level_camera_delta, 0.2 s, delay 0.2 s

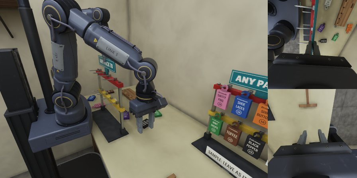R 38 335 433, 0 100 0, -85 0 -53, 40. L -162 143 794, 0 100 1, 85 -1 53, 5. Base. Camera 559, -1 38 92, 100 2 0

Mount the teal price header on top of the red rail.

L500509500500500500495 B500500500
